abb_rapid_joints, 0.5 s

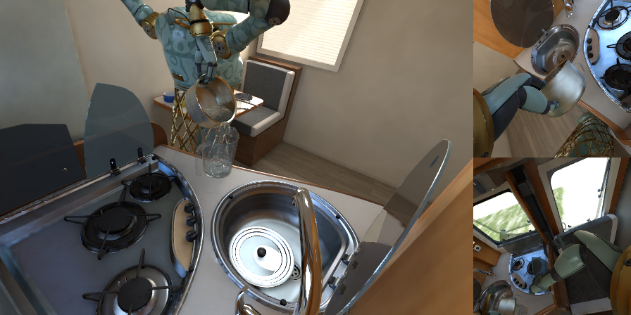R joints 151 48 103 107 -65 -85 127, 302 -63 935, 21 83 -52, 87 -40 -28, 81, tips 13 -10 103, 18 89 104, 3 90 105. L joints 161 60 49 139 120 102 -26, 251 230 676, 0 -32 -95, 0 -95 32, 0, tips 11 -38 103, 17 -50 103, 4 -50 106. Torso joints 835. Camera 766 689 875, -72 -41 -56, -56 82 12
T_ROB_R: MoveAbsJ [151.0,48.4,102.6,106.8,-65.0,-85.2,126.9], vmax, fine, tool0;
T_ROB_R: g_MoveTo 80.6;
T_ROB_R: Set_thumb [12.6,-10.3,103.3];
T_ROB_R: Set_index [17.8,89.0,104.3];
T_ROB_R: Set_middle [3.4,89.6,105.3];
T_ROB_L: MoveAbsJ [161.3,60.0,49.3,138.5,120.5,101.9,-25.7], vmax, fine, tool0;
T_ROB_L: g_MoveTo 0.0;
T_ROB_L: Set_thumb [10.8,-38.2,103.0];
T_ROB_L: Set_index [17.1,-50.2,102.6];
T_ROB_L: Set_middle [4.1,-49.9,106.1];
Set_torso [834.5];

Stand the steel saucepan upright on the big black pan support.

T_ROB_R: MoveAbsJ [151.0,48.6,102.6,106.9,-64.9,-85.2,126.9], vmax, fine, tool0;
T_ROB_L: MoveAbsJ [162.5,62.2,49.2,137.7,120.6,103.4,-27.4], vmax, fine, tool0;
T_ROB_L: Set_thumb [17.1,-60.6,91.2];
T_ROB_L: Set_index [16.7,-40.5,99.6];
T_ROB_L: Set_middle [4.1,-37.9,100.0];
